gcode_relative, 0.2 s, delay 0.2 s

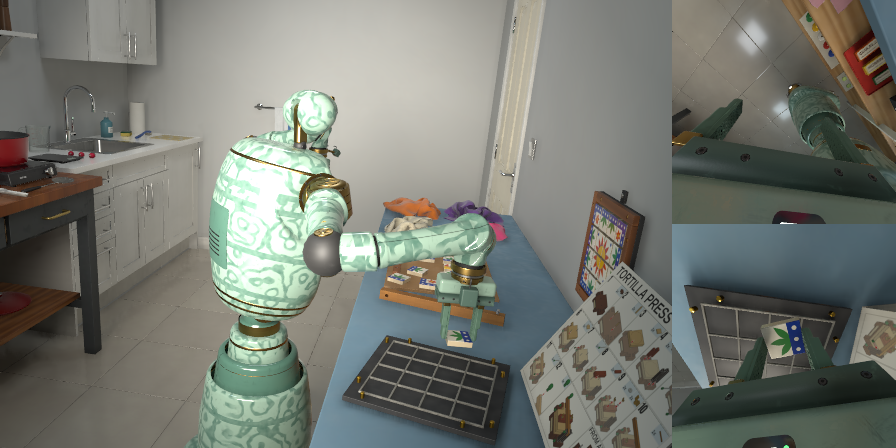R 209 -641 79, -1 0 -100, 89 -46 -1, 49. L 320 340 166, 0 0 -100, 0 -100 0, 110. Base. Camera -489 -1419 569, 44 86 -26, 90 -44 7

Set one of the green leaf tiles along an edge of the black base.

T1 G91 G1 X-18.9 Y-33.4 Z0.3 A-0.1 B0.0 C-5.9 S39.1
